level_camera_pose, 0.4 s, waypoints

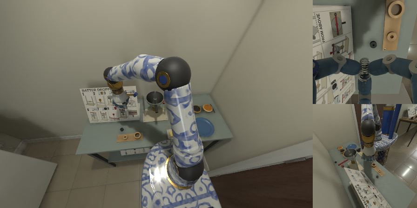R -211 547 409, -2 100 0, -42 -1 -91, 11, tips 0 -15 132, 12 7 132, -10 6 131. Base. Camera 805, 0 78 63, 100 0 0
R447637352498600500458499409011t500500500i500500500m500500500 B500500500

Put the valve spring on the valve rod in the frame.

R473613366498600500451499413000t500504498i495496497m505497497
